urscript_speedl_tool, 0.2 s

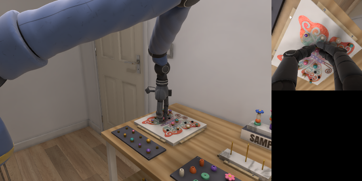R 120 470 951, -1 100 1, 32 0 95, 7, tips 0 -16 176, 15 8 177, -15 18 178. Camera 512, -1 32 95, 100 4 0

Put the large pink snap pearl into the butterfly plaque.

speedl(in_tool([0.000, 0.000, 0.000, 0.00, 0.00, 0.00]), a=5)
rq_move(255)
set_thumb([0.000, -0.007, 0.002])
set_index([0.000, 0.000, 0.000])
set_middle([0.000, 0.000, 0.000])
